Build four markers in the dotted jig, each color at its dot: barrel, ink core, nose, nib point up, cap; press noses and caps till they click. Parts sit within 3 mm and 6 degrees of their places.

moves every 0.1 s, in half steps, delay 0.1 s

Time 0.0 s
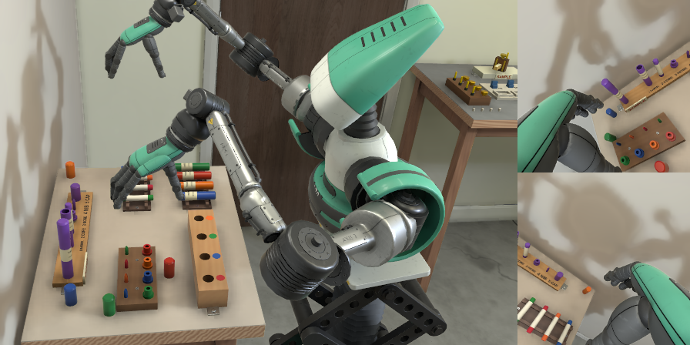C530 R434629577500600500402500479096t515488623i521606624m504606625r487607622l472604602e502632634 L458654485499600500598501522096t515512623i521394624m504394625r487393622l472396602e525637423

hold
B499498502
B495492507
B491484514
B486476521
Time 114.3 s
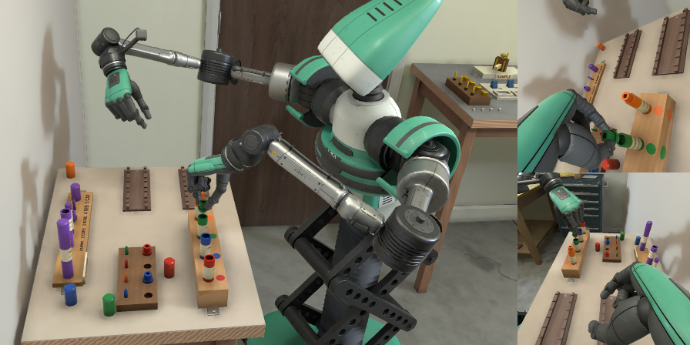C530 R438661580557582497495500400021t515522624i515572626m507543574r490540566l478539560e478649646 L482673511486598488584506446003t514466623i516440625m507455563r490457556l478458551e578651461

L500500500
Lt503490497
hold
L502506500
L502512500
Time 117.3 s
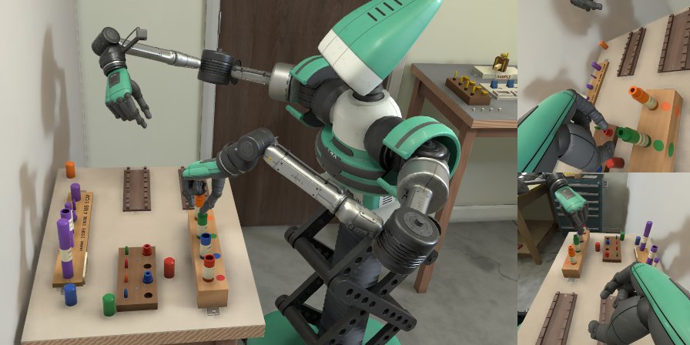C530 R438661581557582497495500400021t515522624i515572626m507543574r490540566l478539560e478649646 L479673506485598490584507446009t513468623i515435625m507455564r490457557l478458551e578652461

L437520424498500500500t501504501m500503505r500501503l501502506e473500511
L435530421i500499500m500501504r500499505
L437544424498500500500m500501504l501500504
L442556430l500500502
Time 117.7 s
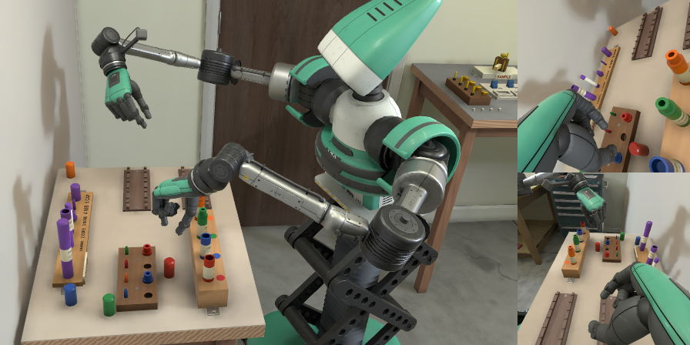C530 R438661581557582497495500400021t515522624i515572626m507543574r490540566l478539560e478649646 L465679489486598489584506446013t514473624i515433625m507458571r490459563l479461558e570654465

L454564445498500500500m500500502r500500502l500500502
L468566463m499499502
L482556482r500501501
L493542491r500501501
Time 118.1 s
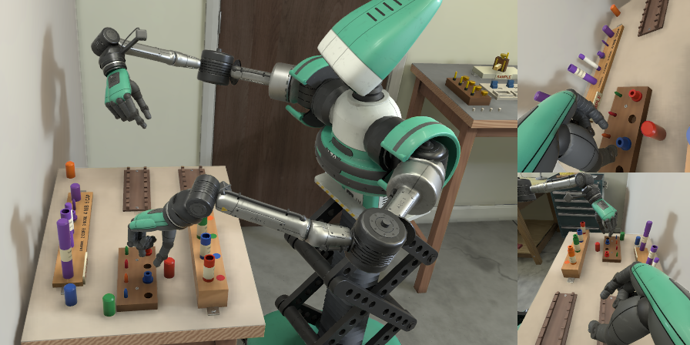C530 R438661580557582497495500400021t515522624i515572626m507543574r490540566l478539560e478649646 L458691480486598489584506446014t514473624i515433625m506457573r490459565l479461560e565659468

L500522496
hold
L500500500
hold
L500502502
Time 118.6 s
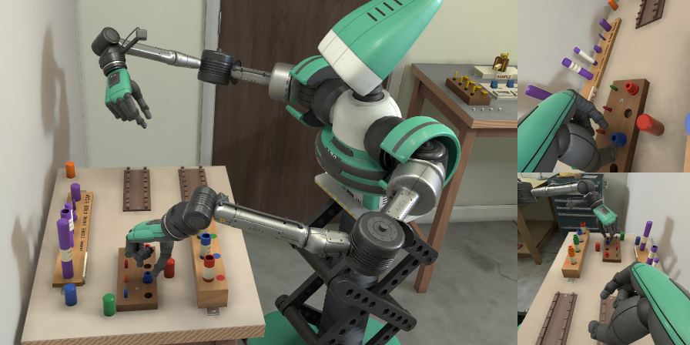C530 R438661580557582497495500400021t515522624i515572626m507543574r490540566l478539560e478649646 L457694480486598489584506446014t514473624i515433625m506457574r490460566l479461560e566660468

L500512502
L502522500t501497500i500502500
L502524500i500501500
L500520500t501493499i500506499m500500499r500500498l500500498e502500500
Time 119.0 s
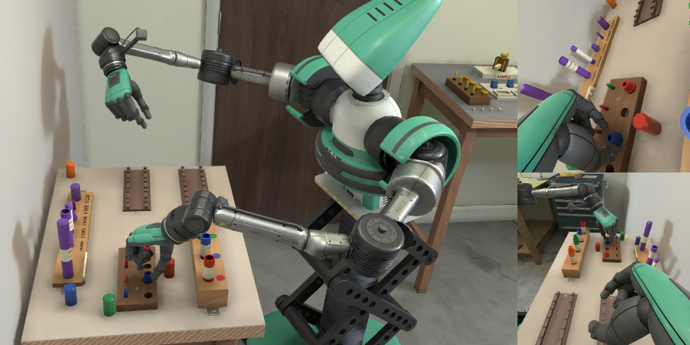C530 R438661580557582497495500400021t515522624i515572626m507543574r490540566l478539560e478649646 L458698480486598489584506446011t515471624i516433625m506457574r490460566l479461560e566662468

Lt500499500i500503500m500500501r499500500l501500500e500496500
Lt500497499m500499500
L502500500t500502501i500499501m500499501r500500501l500500501
Lt500497500i500504500
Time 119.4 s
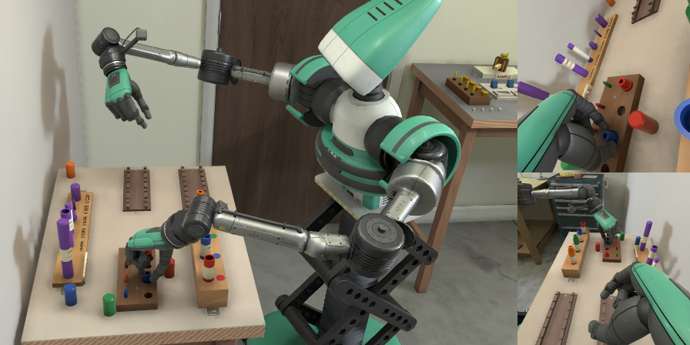C530 R438661581557582497495500400021t515522624i515572626m507543574r490540566l478539560e478649646 L457699480486598489584506446007t515468624i516436625m506457574r490460566l479461559e566661468

Lm500500501
Lt500495500i500505500
Lt500499500i500501500
Lt500496498i500505498m500500499r500500499l501500499
Lt501491497i502509497m500500497r500500497l501500497
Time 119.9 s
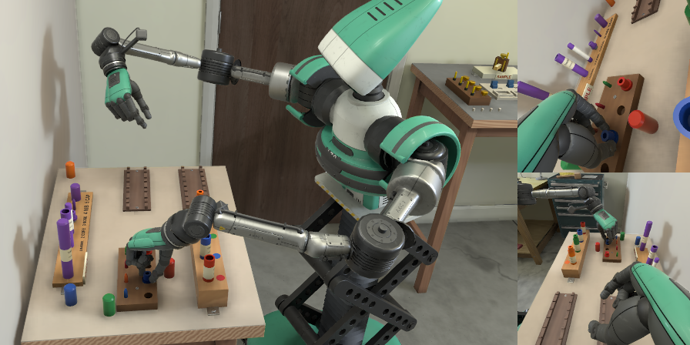C530 R438661581557582497495500400021t515522624i515572626m507543574r490540566l478539560e478649646 L458699480486598489584506446005t515467625i516438626m506456574r490460566l478461560e566661468

Lt501489496i502511496
Lm500500497r500500497l501500497
L500496500t501490497m500500497r500500497l501499497
L500494500i501509497m500500497
